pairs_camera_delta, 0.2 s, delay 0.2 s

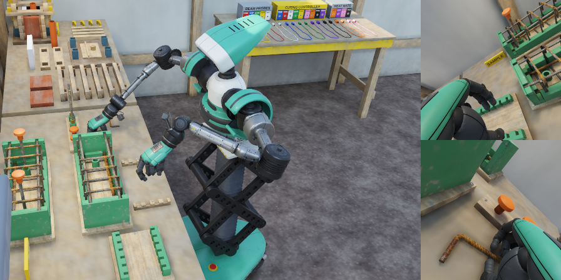R -557 3 2257, -17 85 50, -87 11 -48, 8, tips 17 30 106, 18 63 108, 6 44 74, -10 40 66, -21 39 60. L -206 120 1625, -7 83 55, 88 -21 43, 41, tips 15 -19 125, 24 -74 125, 6 -74 126, -9 -40 65, -21 -39 60. Base. Camera 1284, 7 -83 -55

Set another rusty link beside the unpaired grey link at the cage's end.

R: position x=+0 y=+1 z=+1 rotation rx=+0.1 ry=+0.0 rz=+0.0 grip=-8 thumb thumb_x=+1 thumb_y=+5 thumb_z=+0 index index_x=+1 index_y=-10 index_z=-1 middle middle_x=+0 middle_y=+0 middle_z=+0 ring ring_x=+0 ring_y=+0 ring_z=+0 little little_x=+0 little_y=+0 little_z=+0 | L: position x=-1 y=+0 z=+0 rotation rx=-0.1 ry=+0.0 rz=+0.0 grip=-1 thumb thumb_x=+0 thumb_y=+0 thumb_z=+0 index index_x=+0 index_y=+0 index_z=+0 ring ring_x=+0 ring_y=+0 ring_z=+0 little little_x=+0 little_y=+0 little_z=-1 | base forward=+0 left=+0 turn_left=+0.0
